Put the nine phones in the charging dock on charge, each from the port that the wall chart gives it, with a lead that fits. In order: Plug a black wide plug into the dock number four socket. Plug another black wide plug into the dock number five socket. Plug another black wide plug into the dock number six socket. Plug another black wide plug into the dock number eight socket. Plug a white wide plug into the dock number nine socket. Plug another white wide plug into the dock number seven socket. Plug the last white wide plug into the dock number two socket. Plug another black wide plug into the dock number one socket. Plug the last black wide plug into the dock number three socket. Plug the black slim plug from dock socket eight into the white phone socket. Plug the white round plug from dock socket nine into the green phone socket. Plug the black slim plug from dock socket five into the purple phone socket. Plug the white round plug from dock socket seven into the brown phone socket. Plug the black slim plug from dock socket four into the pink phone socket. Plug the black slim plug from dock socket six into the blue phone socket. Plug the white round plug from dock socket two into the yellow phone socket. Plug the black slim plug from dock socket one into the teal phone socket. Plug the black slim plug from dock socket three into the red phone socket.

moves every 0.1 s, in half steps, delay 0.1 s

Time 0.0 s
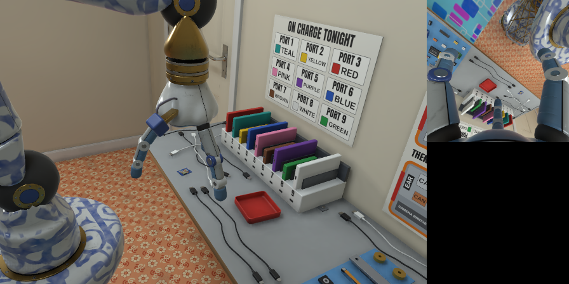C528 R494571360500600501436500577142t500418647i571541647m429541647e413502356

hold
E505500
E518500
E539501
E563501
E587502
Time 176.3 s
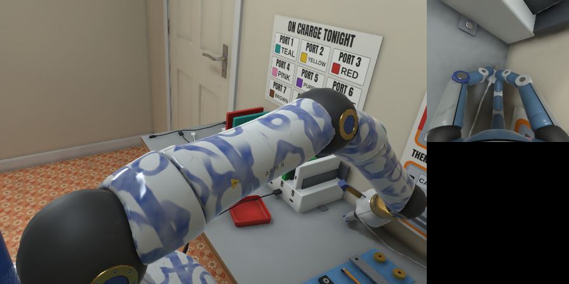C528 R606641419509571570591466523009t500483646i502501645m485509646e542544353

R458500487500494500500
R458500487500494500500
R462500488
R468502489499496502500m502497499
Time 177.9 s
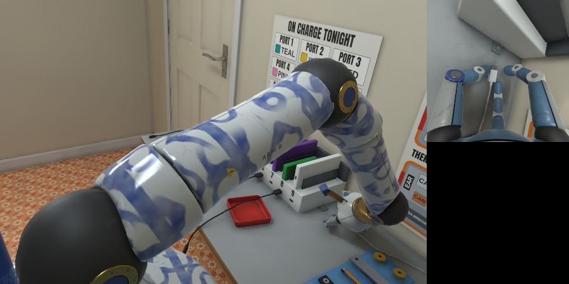C528 R593641415505570571590466527030t500476645i518511646m479513646e539535353

Rt500503499i494497497m507495497
Rm506496498
Ri496497499
hold
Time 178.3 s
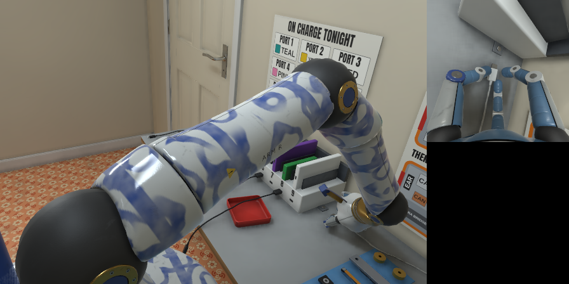C528 R592641415505570571590466527021t500478644i513508644m485509644e539535353

Rt500501501i499499501m500499500
R500492500t500500501i501501501m499500501
R500474500i501501501
R500456500t500501500m501499500
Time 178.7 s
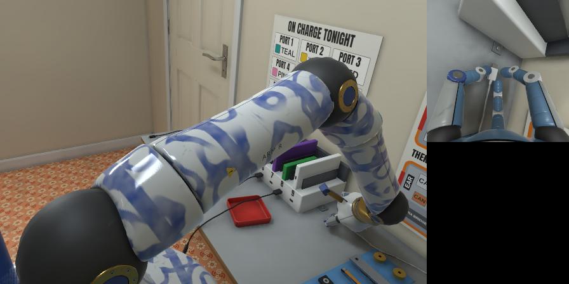C528 R592640415505571571590466527020t500478645i512507644m484509645e539534353

R500446500i503502500
R502440501i503502500m501500499
R502430501t500498501i506504502m496502501
R500426500i505503502
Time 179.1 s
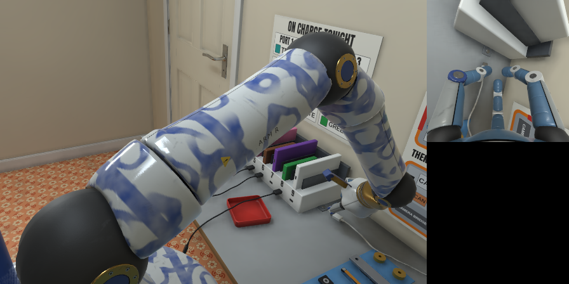C528 R592630415506570571590466527021t500479645i514508645m485509645e536526352

R498434499
R500454500m498501501
R502478501
hold
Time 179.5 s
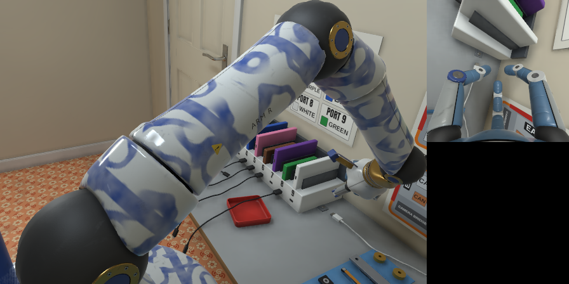C528 R592616415505570571590466527029t500477646i519511646m481511646e532517351

hold
hold
B499497500
B496489500
B491477500
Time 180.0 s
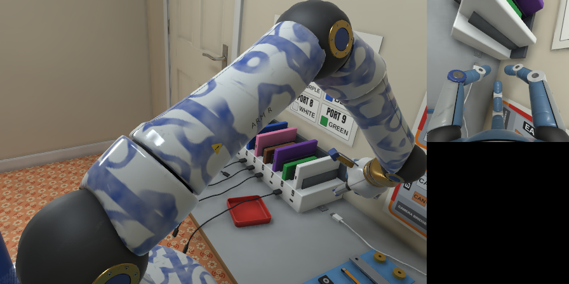C528 R593616415505571571590466527029t500477646i519511646m480511647e532517350

B487468500
B485465499
B487468499
B490475500
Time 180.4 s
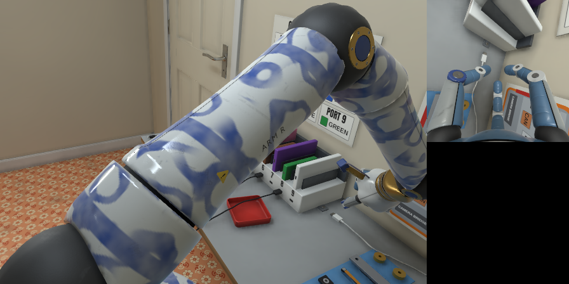C528 R594616402505570571590466527029t500477646i519511646m480511647e533517338

B495487500
hold
hold
hold
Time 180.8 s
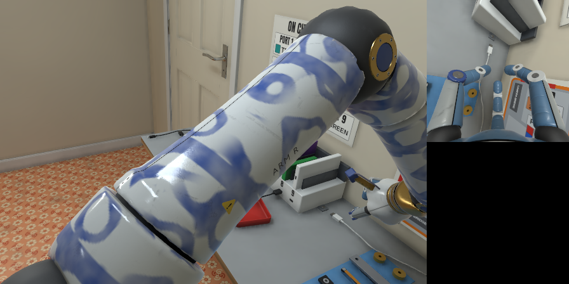C528 R595616395505570571590466527029t500477646i519511646m480511647e534517331

hold
hold
hold
hold
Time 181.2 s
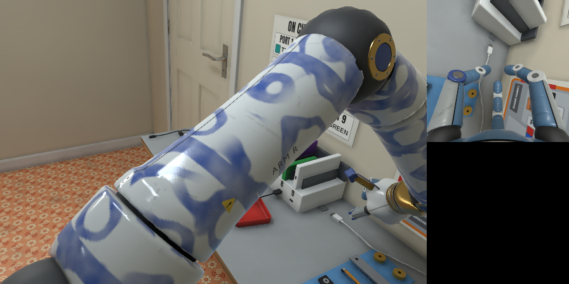C528 R595616395505570571590466527029t500477646i519511646m480511647e534517330

R486486492t500501500i499499500m501499500
R469472484t500502500i497498499m503498499
R454458478t500507498i490494496m510494496
R443450473t500501499i498499499m503499499
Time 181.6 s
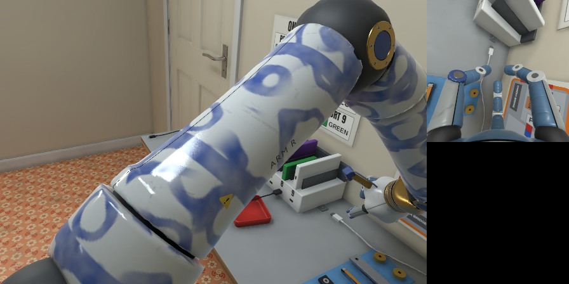C528 R592613393506570571590466527027t500478646i518511646m481510647e532513329

R434440468t500499501i503501501m498502501
R429434465
R431438465
R438446469i501501501
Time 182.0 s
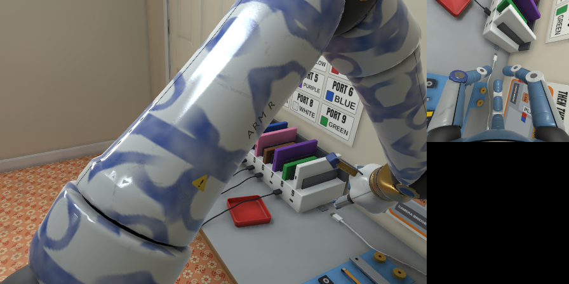C528 R578601387506570571590465526024t500479646i517509646m483510646e522498323

R448456476
R461466482
R478480490
hold
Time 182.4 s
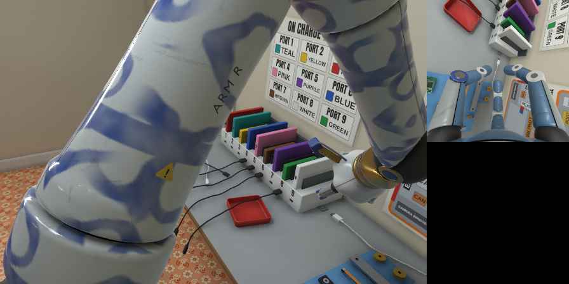C528 R567592381506570571590465527026t500479647i518510647m482511646e512488316

hold
hold
R501500498
R505500497499500498500
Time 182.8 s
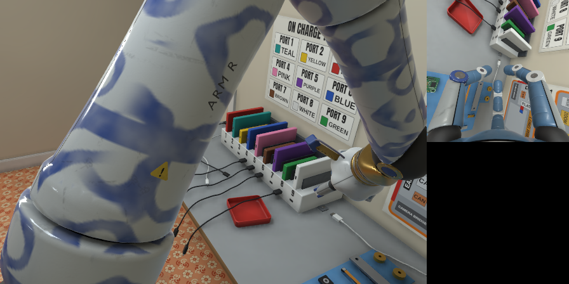C528 R566591381505571571590466527026t500479647i518510647m482511646e512487316

R517500492496502491500
R533502486494504482500
R552502476488506474500
R567502464482508466500
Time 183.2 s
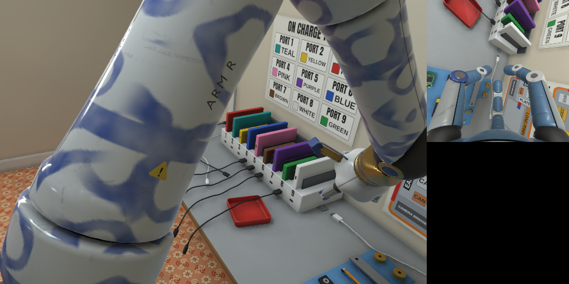C528 R570591379511572569588461527026t500479647i518510647m482511646e511487315

R581500451476508459500
R590498431467510454500
R596496416460516454500e497496497
R588496416462528463500e501500498
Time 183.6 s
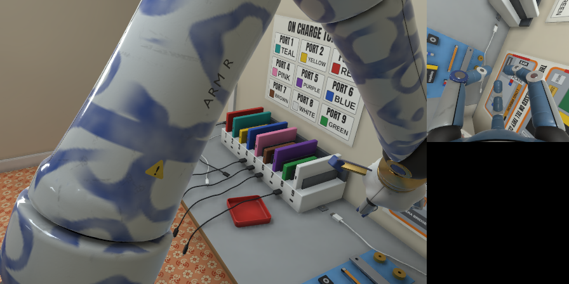C528 R588592368535576555576442531026t500479647i518510647m482511646e511487315

R566504430476540481500e505506503
R538518450490548497500e510510511
R516528461498552508500e513512514
R499540463500554516500e512514516
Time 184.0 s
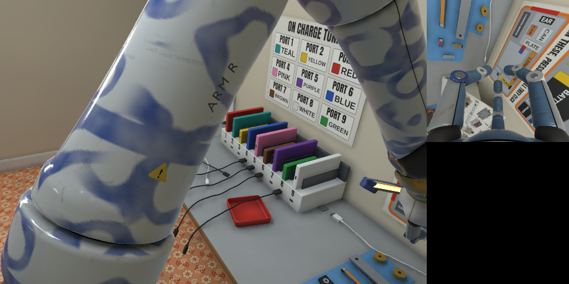C528 R603593353557577529573436523026t500479647i518510647m482511646e513488315

R480552464502554523500
R463560466504556532500e517518513
R450562468509558537500e520518509
R438564478514558543500e523518506
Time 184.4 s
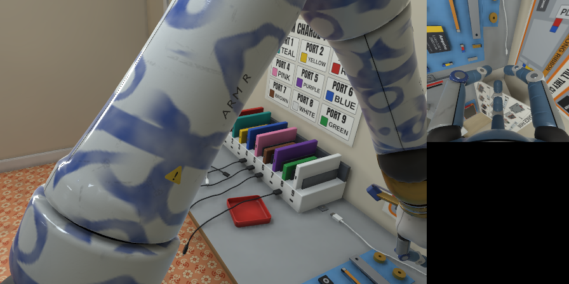C528 R599604345551586508586450491026t500479647i518510647m482511646e516491318

R429562494517558546500e525518507
R425554511521556547500e526518505
R420546529525552548500e524520502
R422536546529546549500e525520500
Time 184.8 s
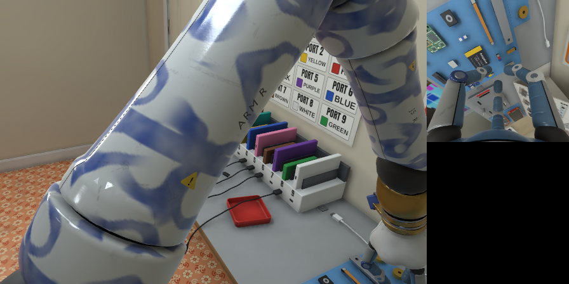C528 R584617343523597502585481450026t500479647i518510647m482511646e520495320

R430524560533544548500e525520500
R440512571536540545500e525518498
R451500578539538539500e523518498
R465490578540534535500e522516495
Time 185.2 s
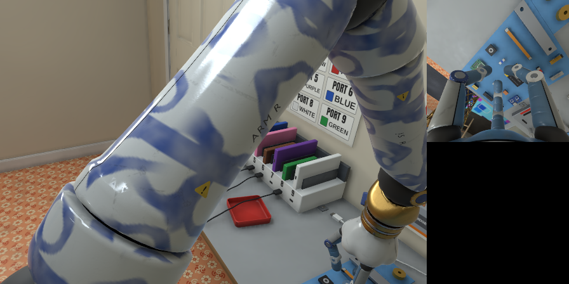C528 R568623355493598521564520426026t500479647i518510647m482511646e525499321

R478482575539530531500e522516495
R488478569537526526500e519514497
R496476561532524521500e516512496
R503476552529522516500e514512495
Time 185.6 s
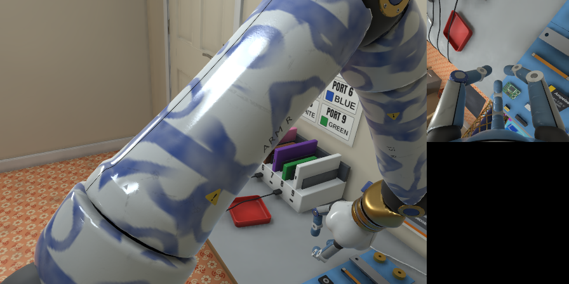C528 R562619372480585549538552424026t500479647i518510647m482511646e528502321

R506478541526518513500e512510495
R506482531520514509500e511508497
R507486520513510505500e507504498
R504492509507504504500
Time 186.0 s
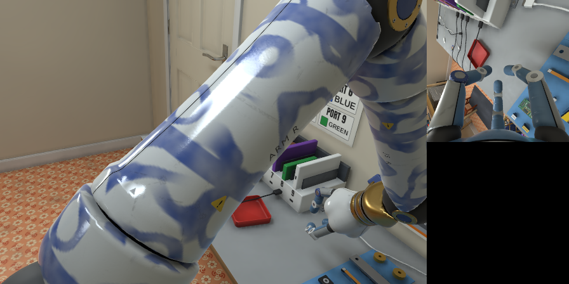C528 R562614382480573565522568430026t500479647i518510647m482511646e530504321

R501498502
hold
hold
R514504508
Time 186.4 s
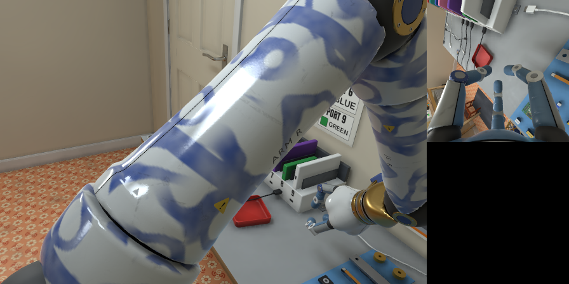C528 R563613383480571568520571432026t500479647i518510647m482511646e531504320

R533508517
R550514523500502500500
R561518528
R573520536
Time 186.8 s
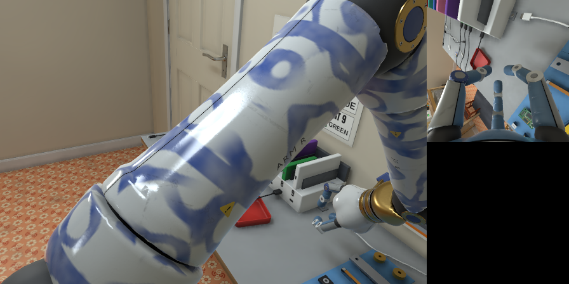C528 R569615386480571568519571432026t500479647i518510647m482511646e534509322

R583522540
R586524543
R584526543
R570530539
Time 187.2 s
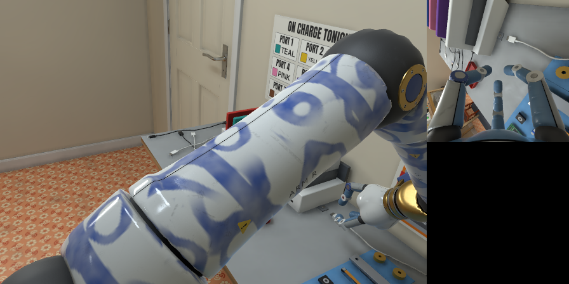C528 R586620395479571568519571432026t500479647i518510647m482511646e541524326

R551534536
R525538529502504499500
R508536523
R499522512
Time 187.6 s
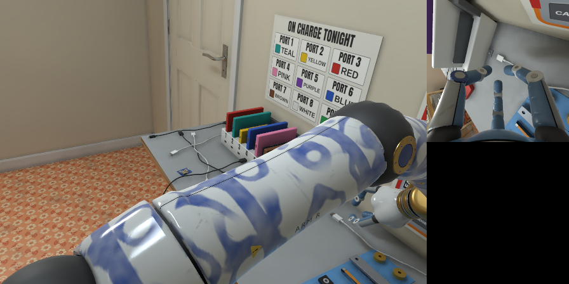C528 R596626402479571568519571432026t500479647i518510647m482511646e546542329

R499508504
hold
hold
hold
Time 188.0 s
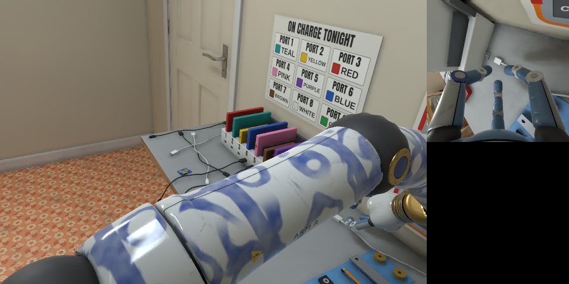C528 R597630404481570569518571432026t500479647i518510647m482511646e546544329

R497504510500498500500
R494512521500496500500
R491520533500494500500
R489526541500494500500
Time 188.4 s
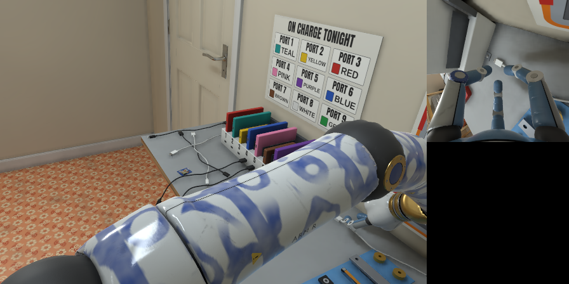C528 R596632407479570568520571433026t500479647i518510647m482511646e546547330

R489526543500494500500
R490524539
R493524525502498499500
R496522514502498499500
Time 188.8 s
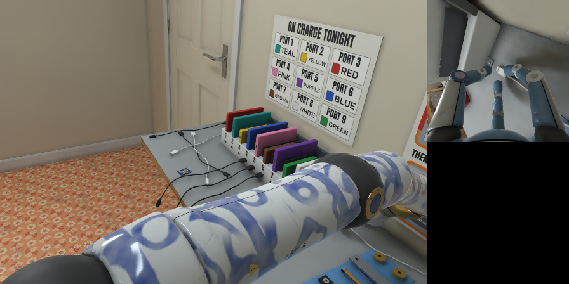C528 R593637415477570567522571433026t500479647i518510647m482511646e545560333

R498520506
R499518502500500500500
R500510500
hold
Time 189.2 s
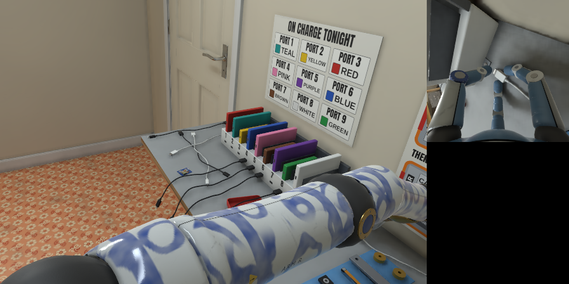C528 R593641416476570567523571434026t500479647i518510647m482511646e545567332

R500502500
hold
Rt500503500i497500500m502500501
Rt500505500i495499500m504499501
Rt500506500m504499500
Rt500505500i496498500m505498500
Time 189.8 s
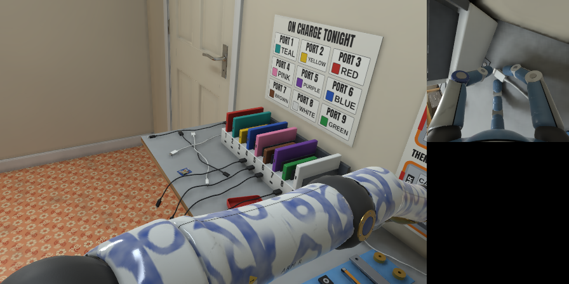C528 R593641416476570567523571434021t500482647i516509646m484508647e545568332

Rt500505500i500501500m501501500
Rt500505500
Rt500505500
Rt500506500i500501500
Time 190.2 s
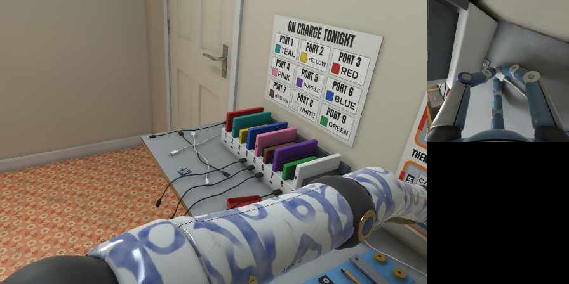C528 R593641416476570567523571434014t500488647i515508647m485507647e545568332

Rt500506500m500501500
Rt500502499i497499499m504499499
Rt500503497i492497497m508496497
Rt500504496i490495495m510495495
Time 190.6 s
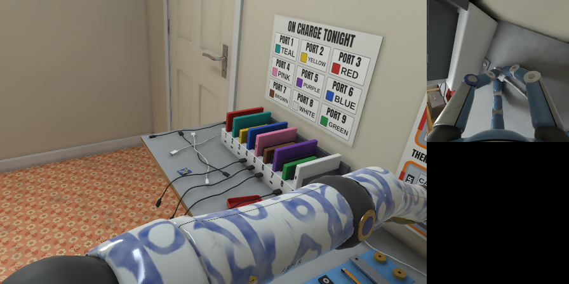C528 R593641416476570567523571434010t500495647i515508647m485508647e545568332

hold
hold
hold
R500500500
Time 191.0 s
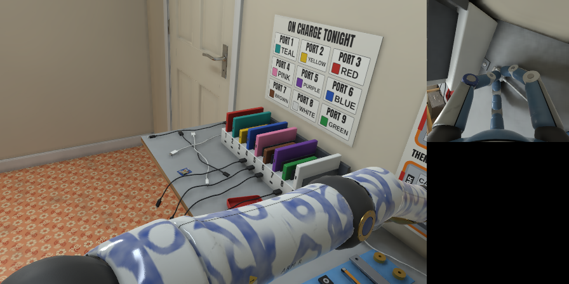C528 R593641416476570567523571434005t500498644i514506645m486505646e545568332

hold
R500502500i491498496
R500502500
R500502500
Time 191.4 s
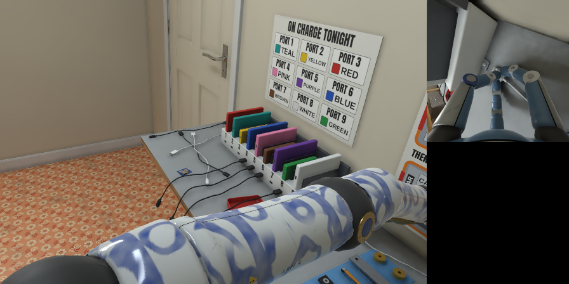C528 R593642416476570567523571434005t500498643i514506645m486505646e545568332

R500502500
R500504500m509499496
hold
Rt500501500i492499497
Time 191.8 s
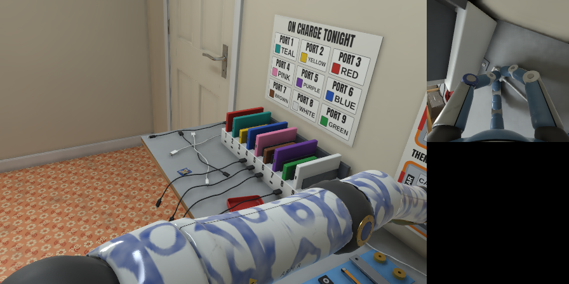C528 R593642416476570567523571434005t500497644i514505645m486504646e545570332

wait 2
R500496500
R500490500
R500480500i491499497
R498474499
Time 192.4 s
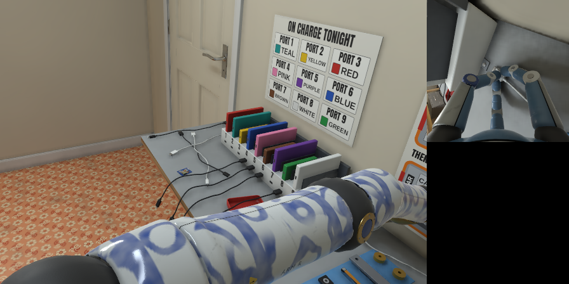C528 R593641416476570567523571434005t500498644i514506646m486505646e545568332

R498470499
R500468500i491498496
R500468500
R500470500
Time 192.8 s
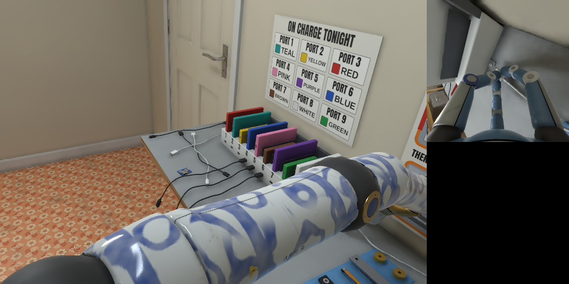C528 R593635416476570567523571434005t500498644i514506646m486505646e545560333

R500480500
hold
hold
hold
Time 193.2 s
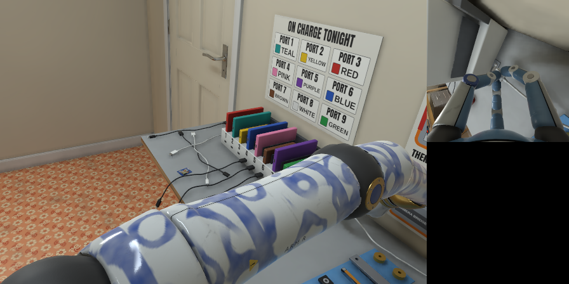C528 R593631416476570567523571434005t500498644i514506646m486505646e545556333

R503488490500502500500
R506476479500506500500m510499496e496446499
R510464471500510500500e494432498
R511458468500512500500
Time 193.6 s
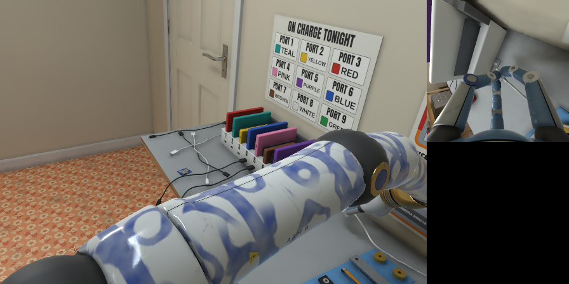C528 R594628413478570568521571433005t500498644i514506646m486505646e545551333

R514452462500514500500
R515446457500516500500m510500496
R518438449498516501500
R521428443498518501500
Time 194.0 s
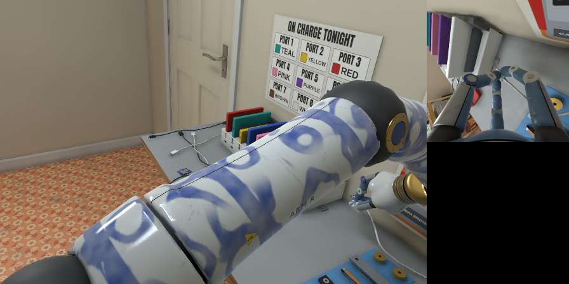C528 R597618405486570570513572432005t500498644i514506646m486505646e543535330

R526420439498522499500
R527416437500522500500
R527414437499520502500
R527412437499520502500
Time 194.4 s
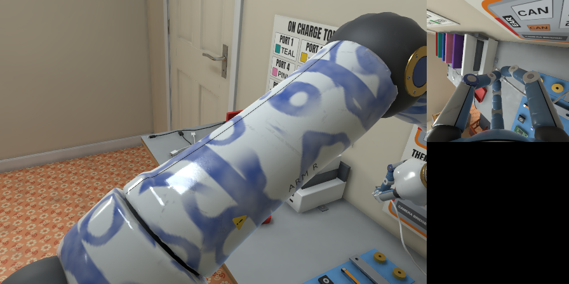C528 R603601392497570571503572430005t500498644i514506646m486505646e540517324

R526410439498520499500e469440475
R525410443498518499500e471450478
R526408447499514502500e476458475
R526408447499514502500
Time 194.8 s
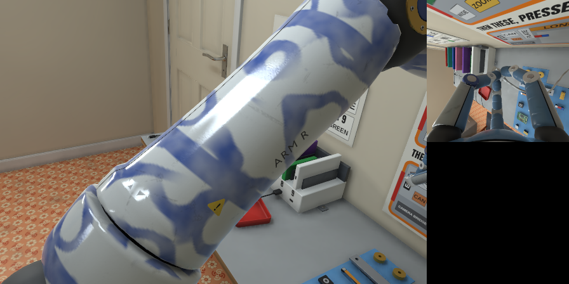C528 R609582380507570571493571430005t500498644i514506646m486505646e534505317

R522404448500514500500
R512406454500512500500
R494418467500508500500
R474432481500504500500
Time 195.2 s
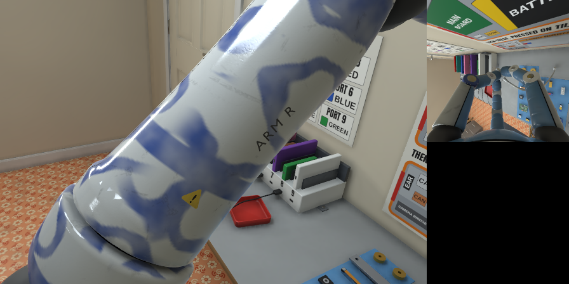C528 R613562369514570570486571431005t500498644i514506646m486505646e528496311

R459440489500502500500
R454448494
R444456500i490497495
R434462506
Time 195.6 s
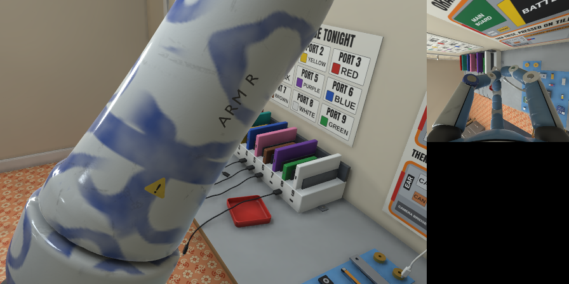C528 R604550367515570570485572432005t500498644i514506646m486505646e519488307

R415474515498496501500
R403486524498492501500
R397494529499490502500
R395498530499492502500
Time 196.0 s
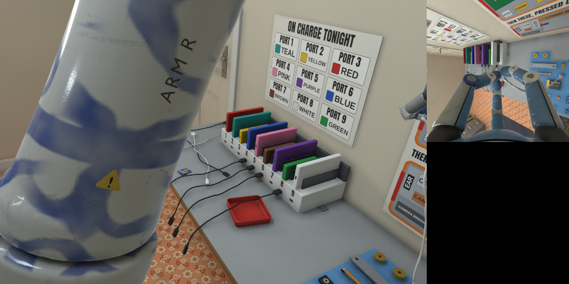C528 R586546371513570570487571431005t500498644i514506646m486505646e505480303

R395502530500492500500i491498496
R393504530500492500500
R393506528499492502500
R396506527498492501500i490498496
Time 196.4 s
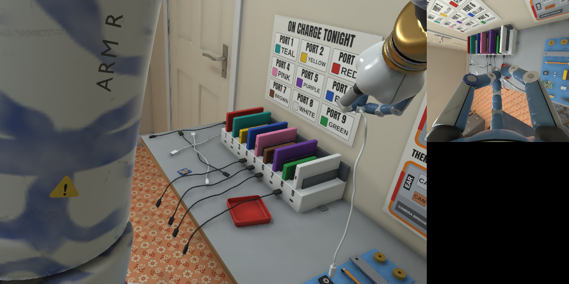C528 R563546377510570571491572431005t500498644i514506646m486505646e492474295

R395508529498492501500
R393508528499492502500
R394510526499492502500
R401510522500492500500
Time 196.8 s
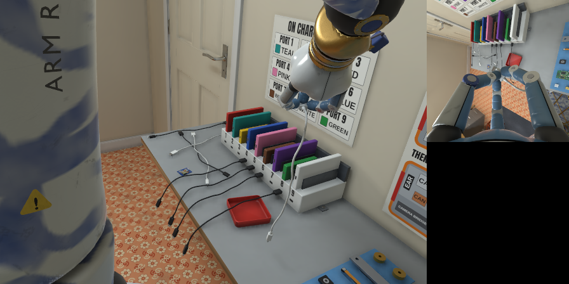C528 R540548382506570571494571430005t500498644i514506646m486505646e483472287

R438508515500494500500
R476502504
hold
hold
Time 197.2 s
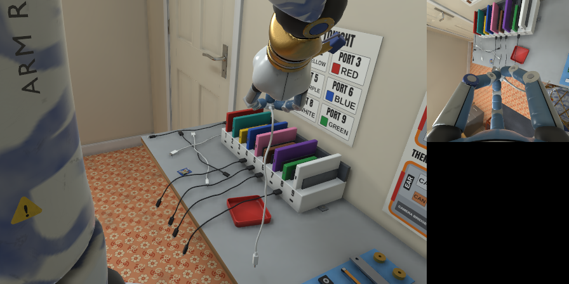C528 R529549385504571571497571430005t500498644i514506646m486505646e479472283

hold
R502500501
hold
hold
